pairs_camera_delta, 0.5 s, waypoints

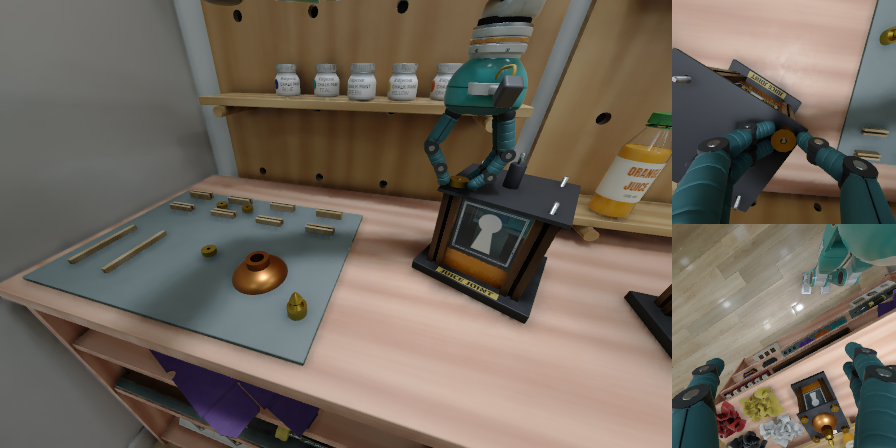R 345 50 -212, 0 85 53, -71 -38 60, 126, tips 0 -75 146, 12 74 147, -12 74 147. L 185 -71 368, 0 85 53, -97 -12 19, 22, tips 0 22 145, 12 -17 146, -12 -18 146. Base. Head 45 32. Camera 317, 0 -85 -53

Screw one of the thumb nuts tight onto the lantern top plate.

R: position x=+0 y=+0 z=+0 | L: position x=+0 y=+0 z=+0 rotation rx=+0.0 ry=+42.2 rz=+26.4 grip=-20 thumb thumb_x=+0 thumb_y=-20 thumb_z=-9 index index_x=+0 index_y=+17 index_z=-7 middle middle_x=+0 middle_y=+17 middle_z=-7 | base forward=+0 left=+0 turn_left=+0.0 | head pan=-0.1 tilt=+0.0
